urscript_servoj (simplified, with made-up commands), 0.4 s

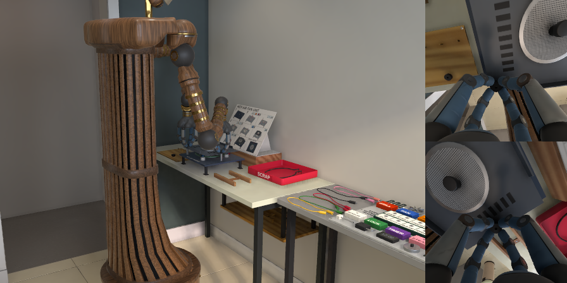R joints 78 20 -111 124 21 -114 131, 446 -114 136, 0 0 -100, 3 -100 0, 21, tips 0 -20 178, 20 0 177, 0 20 177, -20 0 177. L joints 22 96 -147 133 48 -47 -115, 371 139 136, 0 0 -100, 50 -87 0, 21, tips 0 20 178, 20 0 178, 0 -21 178, -20 0 179. Torso joints 551. Base. Camera -1232 -2185 789, 60 77 -22, 79 -61 0
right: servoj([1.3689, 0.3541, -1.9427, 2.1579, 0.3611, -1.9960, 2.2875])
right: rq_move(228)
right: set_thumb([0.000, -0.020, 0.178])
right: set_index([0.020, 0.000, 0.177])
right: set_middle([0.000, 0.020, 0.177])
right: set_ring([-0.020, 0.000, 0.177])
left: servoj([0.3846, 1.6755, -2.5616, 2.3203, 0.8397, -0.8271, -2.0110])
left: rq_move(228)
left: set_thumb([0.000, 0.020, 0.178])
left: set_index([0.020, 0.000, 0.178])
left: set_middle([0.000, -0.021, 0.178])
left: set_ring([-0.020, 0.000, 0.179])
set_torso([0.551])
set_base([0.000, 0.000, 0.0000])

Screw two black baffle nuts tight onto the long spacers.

right: servoj([1.3656, 0.3613, -1.9443, 2.1548, 0.3687, -1.9899, 2.2706])
right: rq_move(225)
right: set_thumb([0.000, -0.022, 0.178])
right: set_index([0.021, 0.000, 0.177])
right: set_middle([0.000, 0.021, 0.178])
right: set_ring([-0.022, 0.000, 0.178])
left: servoj([0.4310, 1.6427, -2.5295, 2.3165, 0.8553, -0.8682, -2.0355])
left: rq_move(225)
left: set_thumb([0.000, 0.021, 0.179])
left: set_index([0.021, 0.000, 0.179])
left: set_middle([0.000, -0.022, 0.178])
left: set_ring([-0.022, 0.000, 0.179])
set_torso([0.553])
set_base([0.000, 0.000, 0.0001])
